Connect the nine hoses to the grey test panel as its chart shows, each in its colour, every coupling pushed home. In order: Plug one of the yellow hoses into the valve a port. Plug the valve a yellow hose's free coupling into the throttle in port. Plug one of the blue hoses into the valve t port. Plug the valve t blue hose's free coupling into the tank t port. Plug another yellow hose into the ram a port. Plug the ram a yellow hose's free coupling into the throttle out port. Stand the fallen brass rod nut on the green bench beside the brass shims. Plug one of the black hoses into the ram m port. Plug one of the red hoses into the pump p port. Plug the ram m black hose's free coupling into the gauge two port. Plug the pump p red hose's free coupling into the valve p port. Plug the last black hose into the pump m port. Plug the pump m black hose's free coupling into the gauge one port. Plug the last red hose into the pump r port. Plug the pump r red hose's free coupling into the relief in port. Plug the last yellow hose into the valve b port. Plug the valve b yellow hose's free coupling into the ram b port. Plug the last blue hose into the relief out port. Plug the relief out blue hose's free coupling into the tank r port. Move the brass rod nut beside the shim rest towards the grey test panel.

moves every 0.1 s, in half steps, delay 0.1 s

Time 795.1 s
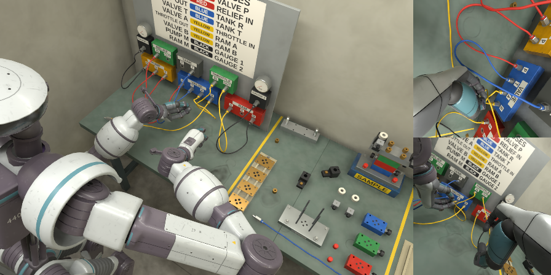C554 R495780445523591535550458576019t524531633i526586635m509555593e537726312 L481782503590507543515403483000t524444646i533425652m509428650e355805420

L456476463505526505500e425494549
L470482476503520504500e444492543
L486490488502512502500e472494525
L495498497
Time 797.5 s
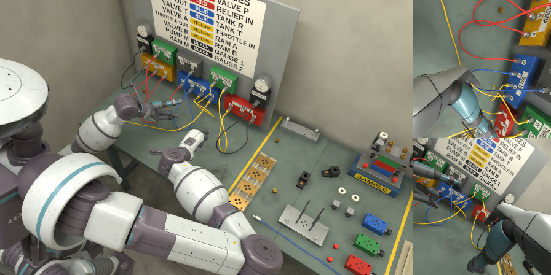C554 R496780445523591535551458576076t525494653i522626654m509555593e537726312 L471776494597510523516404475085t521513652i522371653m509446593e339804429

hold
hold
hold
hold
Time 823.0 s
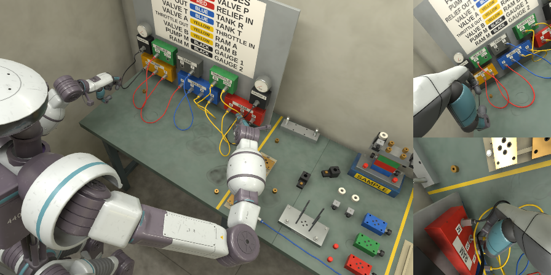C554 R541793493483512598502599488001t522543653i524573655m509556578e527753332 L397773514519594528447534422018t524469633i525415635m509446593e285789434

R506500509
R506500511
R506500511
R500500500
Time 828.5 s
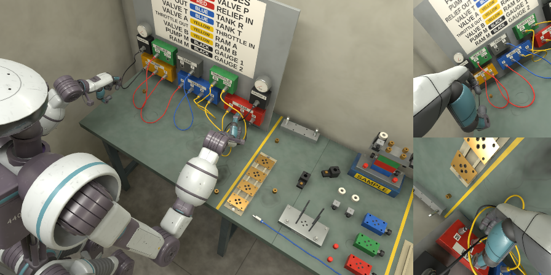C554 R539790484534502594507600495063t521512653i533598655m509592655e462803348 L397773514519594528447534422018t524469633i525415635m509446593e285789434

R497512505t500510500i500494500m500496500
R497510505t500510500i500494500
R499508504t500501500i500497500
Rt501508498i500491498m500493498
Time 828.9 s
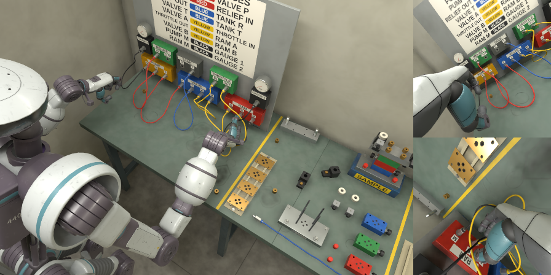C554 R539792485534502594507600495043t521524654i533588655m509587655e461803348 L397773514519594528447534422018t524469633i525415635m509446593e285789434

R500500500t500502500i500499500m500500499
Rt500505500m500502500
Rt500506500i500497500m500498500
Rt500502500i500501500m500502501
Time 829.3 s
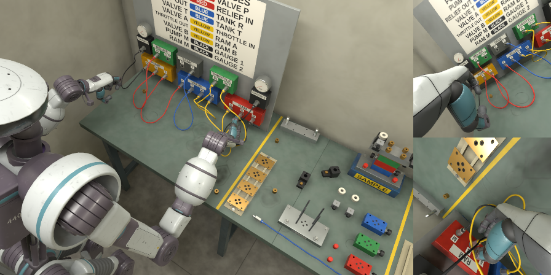C554 R539792485534502594507600495038t521527653i533586655m509586654e461803348 L397773514519594528447534422018t524469633i525415635m509446593e285789434

hold
hold
Rm500501500
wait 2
R502500514
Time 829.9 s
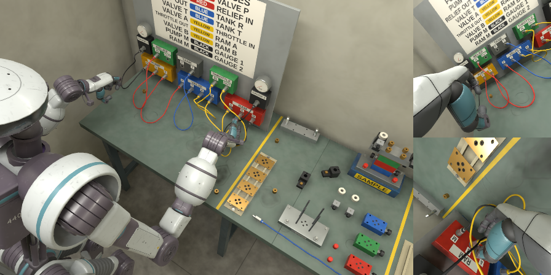C554 R539792485534502594507600495037t521529653i533586655m509587655e461803348 L397773514519594528447534422018t524469633i525415635m509446593e285789434

R503500532e510494523
R504502540
R508502537
R504500526
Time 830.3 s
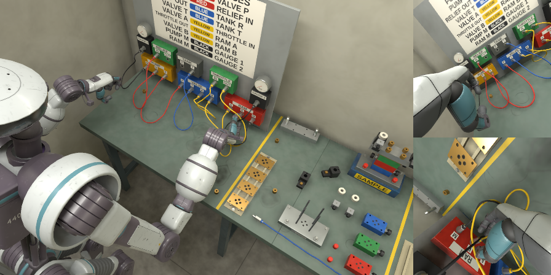C554 R539792489534502594507600495037t521529653i533587655m509587654e462802352 L397773514519594528447534422018t524469633i525415635m509446593e285789434

hold
hold
Rt500501500i500498500
Rt500504500i500495500m500496500
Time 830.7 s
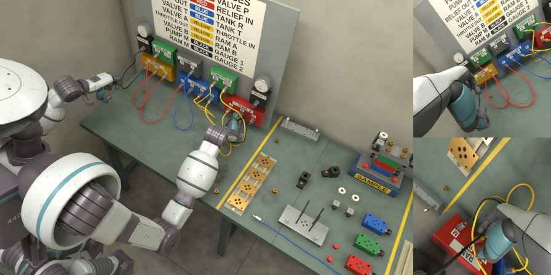C554 R540793493534502594507600495037t521529653i533587655m509587654e462802355 L397773514519594528447534422018t524469633i525415635m509446593e285789434

Rt500505500i500494500m500495500
Rt500504500i500494500m500495500
Rt500504500i500494500m500495500
Rt500504500i500494500m500495500
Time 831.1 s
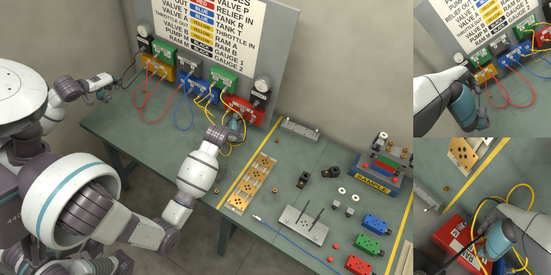C554 R540792493534502594507600495029t521533653i533581655m509584654e462802355 L397773514519594528447534422018t524469633i525415635m509446593e285789434

Ri500494500m500495500
Rt500504500i500494500m500495500
Rt500504500i500498499m500494499
Rt500504500i500500499m500494499
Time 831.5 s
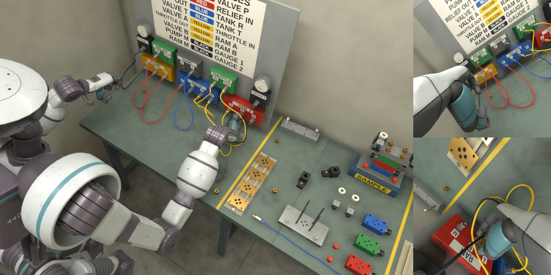C554 R540793493534502594507600495019t522537653i533575655m509579655e462802355 L397773514519594528447534422018t524469633i525415635m509446593e285789434

Rt500504500m500494500
Rt500499500m500495500
Rt500502499m500499499
Rt501509498i500497499m500497498
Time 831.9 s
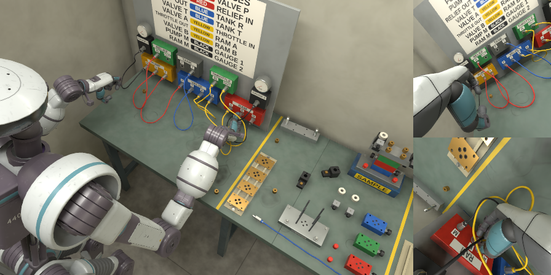C554 R540792493534502594507600495015t521539654i533574654m509574655e462802355 L397773514519594528447534422018t524469633i525415635m509446593e285789434

R502502502t501512497i500496499m500496498
hold
Rt501511497
Rt501511497i499497499m499494498
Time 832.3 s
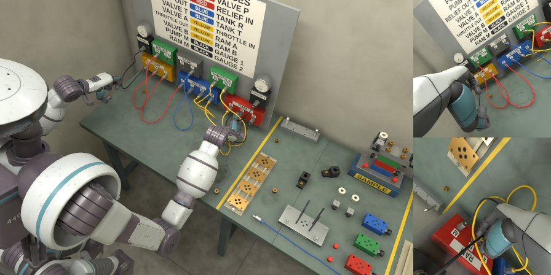C554 R540792493534502594507600495012t521541653i534572654m510575655e462802355 L397773514519594528447534422018t524469633i525415635m509446593e285789434

Rt502512497
Rt502512497i499496499m499493497
Rt502513497
Ri499495499m500492497
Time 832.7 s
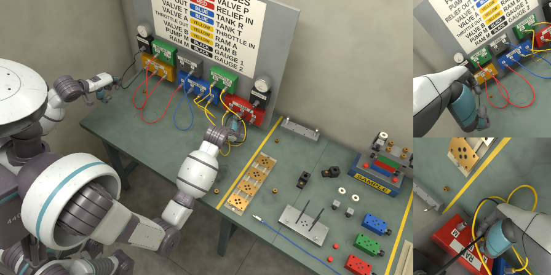C554 R540792493534502594507600495011t521542653i533572654m509575655e462802355 L397773514519594528447534422018t524469633i525415635m509446593e285789434

Rt502511497i499497499m500494497
R500502502500500502500t501503499i500502500m500499499
Rt501496500i500506500m500503499
Rt501495500i500507500m500503499
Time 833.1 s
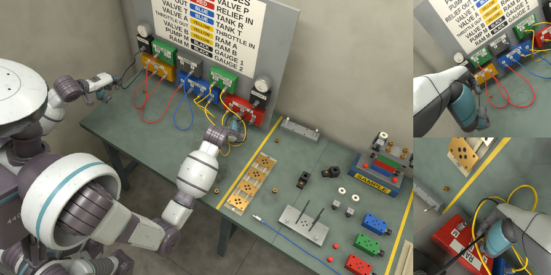C554 R540792493534502594507600495011t520542653i533572654m509575655e462802355 L397773514519594528447534422018t524469633i525415635m509446593e285789434

R502500502t501495500m500503500
Rm500502501
Rt500499500
hold
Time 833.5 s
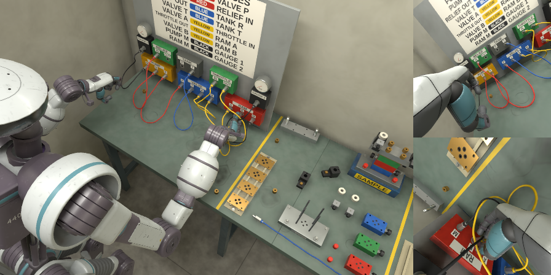C554 R540793493534503594506600495022t521537653i533579654m509579654e463802355 L397773514519594528447534422018t524469633i525415635m509446593e285789434

R500500502
Rt500501500
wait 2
Rt500502500i500499500m500498500
Rt500504500i500496500m500495500
Rt500504500m500495500
Rt500499500i500496500m500494500
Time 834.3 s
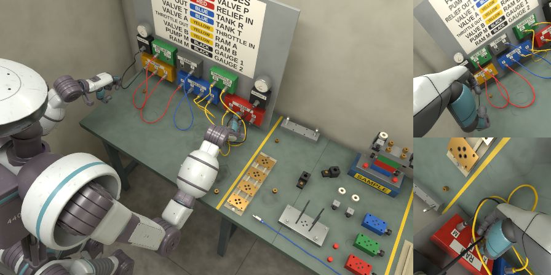C554 R540793493534503594506600495020t522538653i533579654m509579655e463801356 L397773514519594528447534422018t524469633i525415635m509446593e285789434

R500500502500500498500i500496501m500494500
Ri500496500m500494499
Ri500495500m500493499
R500500500i500494500m500493500
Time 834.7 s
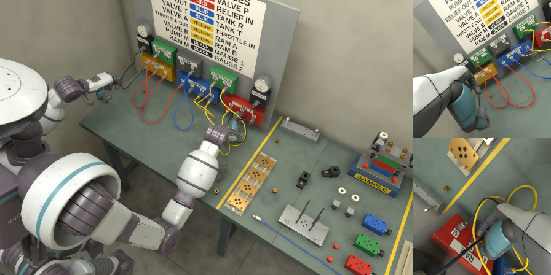C554 R540793493534502594507600495016t522536654i533573655m509573655e463801356 L397773514519594528447534422018t524469633i525415635m509446593e285789434

Ri500495500m500499499
Ri500494500
Rt500505499i500498499m499496498
Rt501519495i498493497m499489496
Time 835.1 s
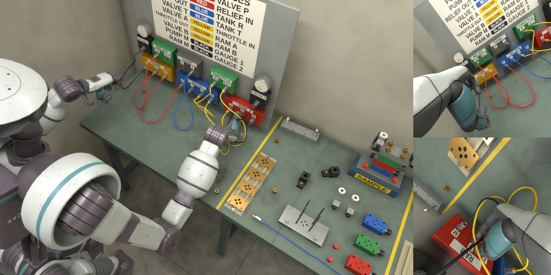C554 R540792493534502594507600495015t522534654i534567655m510571655e462801356 L397773514519594528447534422018t524469633i525415635m509446593e285789434

Rt503531490i497488494m498483493
Rt504537486i497485493m498481491
hold
hold
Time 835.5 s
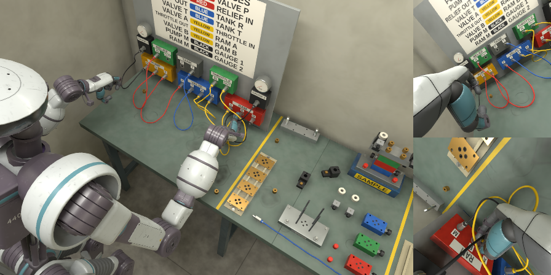C554 R540793493534502594507600495005t522540652i533562653m509569655e462802355 L397773514519594528447534422018t524469633i525415635m509446593e285789434

Rt503531487m498479489
Rt501524491i496490496m498479490
Rt500519493i496490496m497480490
Rt499516495i496491497m498481491
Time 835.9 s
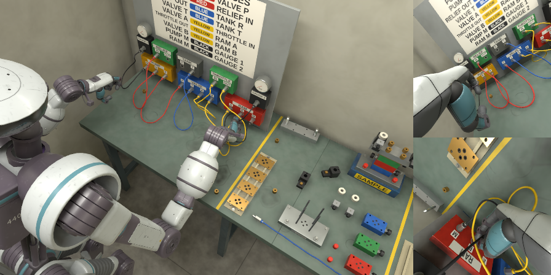C554 R540793492534503594507600494000t525548650i535562653m511571657e462802355 L397773514519594528447534422018t524469633i525415635m509446593e285789434

hold
R502498510t499514494i496491496m501484492
R504498514t498516494i496489496m499483492
R505498515t499518493i496488495m499482491
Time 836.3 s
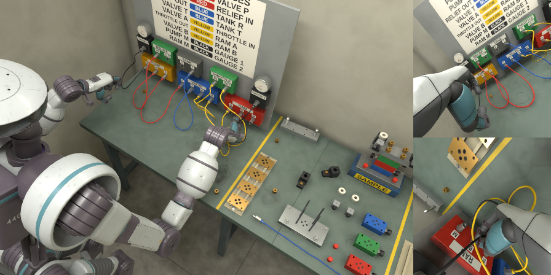C554 R540793492534503594507600494000t526551650i534562654m508568656e462802355 L397773514519594528447534422018t524469633i525415635m509446593e285789434

R505500517505498503500t499519492
R503498516510500513500t498518492i496489495
R503500518515500520500t498519492m502485492
R505500519518500523500i497489495e500498512
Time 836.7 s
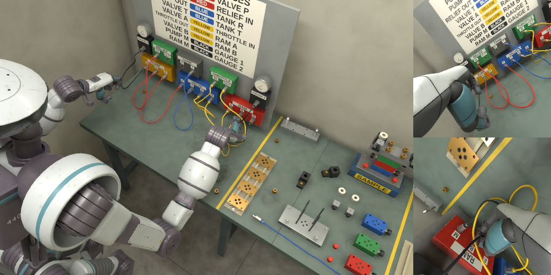C554 R541793492534502594503600497000t527553650i533559653m505564654e462802355 L398772514519594528447534422018t524469633i525415635m509446593e285789434

R503498522513498516500t499520491i497487494
R505496521500498498500t499520491m503484492
R503496522487500482500t498521490m503485492
R503496522482502475500t497521490m501485492
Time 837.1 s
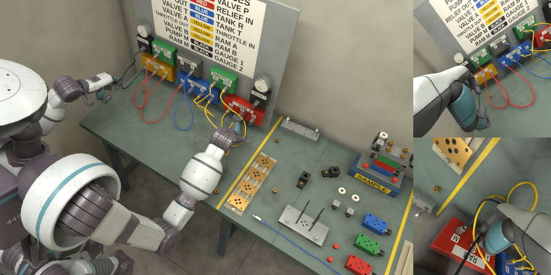C554 R541793493534498594493600504000t528554650i535558653m504562653e463802356 L397772514519594528447534422018t524469633i525415635m509446593e285789434

R508498523481502473500t496522490i493487494m499484491
R510498525484500474500e516492514
R512498524491500483500m497484491e516492514
R512498524503500504500i492483493m498484491e509494517
